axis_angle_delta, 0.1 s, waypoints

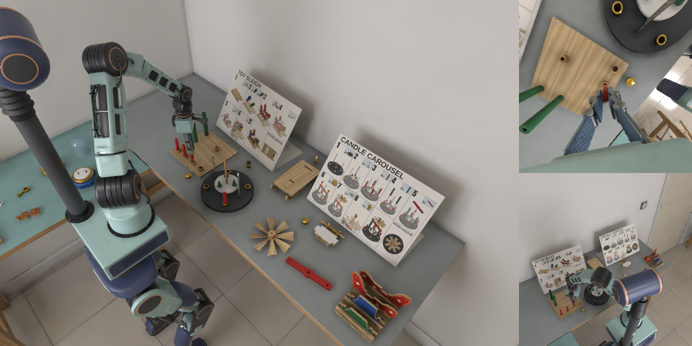R 415 238 104, 1 0 -100, -68 -73 -1, 12. Base. Camera -143 -784 1148, 47 50 -73, 73 -68 0

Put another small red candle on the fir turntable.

position: -0.7 -4.7 5.1; rotation: -0.67 0.14 -0.73 0.2; gripper: 0.8
base: 0.0 0.1 0.0
